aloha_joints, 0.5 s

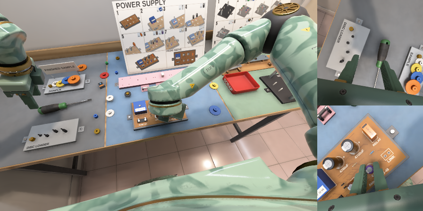R joints 103 22 -112 129 -150 108 108, 389 -103 34, 31 -18 -93, -51 -86 0, 15. L joints -44 137 44 108 -113 100 121, 478 331 136, -5 36 -93, 99 14 1, 46. Torso joints 265. Base. Head -12 58. Camera 165 -15 464, 52 -11 -85, -21 -98 0
[-0.768, 2.385, 0.768, 1.884, -1.965, 1.745, 2.105, 0.42, 1.792, 0.377, -1.954, 2.256, -2.624, 1.887, 1.878, 0.13, 0.265, 0.000, 0.000, 0.000, -0.214, 1.008]

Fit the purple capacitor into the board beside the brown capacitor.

[-0.768, 2.385, 0.768, 1.883, -1.965, 1.745, 2.105, 0.42, 1.792, 0.376, -1.953, 2.254, -2.622, 1.886, 1.877, 0.27, 0.265, 0.000, 0.000, 0.000, -0.213, 1.007]
